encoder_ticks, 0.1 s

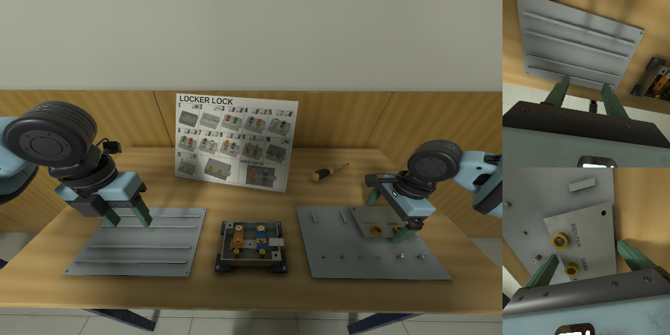R joints 125 67 -102 107 91 -83 -49, 478 -370 29, 0 0 -100, 100 0 0, 110. L joints 127 60 -85 125 100 -97 65, 411 261 126, 0 0 -100, 0 -100 0, 60. Torso joints 382. Base. Head 0 40. Camera 208 0 444, 77 0 -64, 0 -100 0
3466,2807,889,3270,3079,1101,1486,110,3488,2732,1076,3468,3183,944,2793,60,382,0,0,2048,2049,2504

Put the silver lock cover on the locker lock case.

3466,2810,890,3275,3074,1105,1489,88,3488,2732,1076,3468,3183,945,2793,60,382,0,0,2048,2049,2504
